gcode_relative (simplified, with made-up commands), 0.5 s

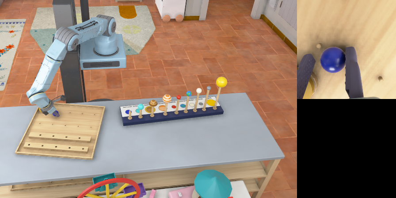R -238 -434 26, 37 20 -91, 48 -88 0, 47. Camera 27 -1695 1199, 15 75 -65, 99 -15 5

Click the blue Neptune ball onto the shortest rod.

G91 G1 X-0.8 Y1.0 Z-1.2 A0.0 B0.0 C0.0 S6.8
